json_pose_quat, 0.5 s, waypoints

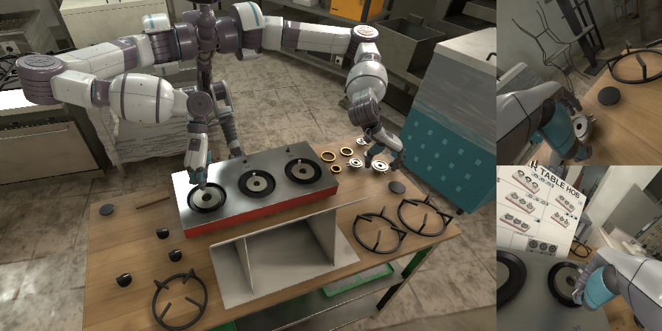R 677 -181 110, 9 -4 -100, 86 -51 10, 0, tips 21 46 153, 24 69 155, 9 56 79. L 748 497 27, 0 0 -100, -41 -91 0, 73, tips 22 -11 153, 34 -104 154, 9 -105 154. Base. Camera 1336 -237 817, -68 22 -70, 33 94 -2
{"right": {"position": [0.677, -0.181, 0.110], "rotation": [0.038, 0.867, 0.495, 0.030], "gripper": 0.000, "thumb": [0.021, 0.046, 0.153], "index": [0.024, 0.069, 0.155], "middle": [0.009, 0.056, 0.079]}, "left": {"position": [0.748, 0.497, 0.027], "rotation": [0.001, -0.978, 0.207, -0.001], "gripper": 0.073, "thumb": [0.022, -0.011, 0.153], "index": [0.034, -0.104, 0.154], "middle": [0.009, -0.105, 0.154]}, "base": [0.000, 0.000, 0.000]}

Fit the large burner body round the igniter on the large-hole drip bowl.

{"right": {"position": [0.676, -0.181, 0.113], "rotation": [0.039, 0.867, 0.495, 0.032], "thumb": [0.020, 0.046, 0.153], "index": [0.024, 0.069, 0.156]}, "left": {"gripper": 0.064, "thumb": [0.022, -0.016, 0.153], "index": [0.034, -0.099, 0.154], "middle": [0.009, -0.100, 0.154]}}
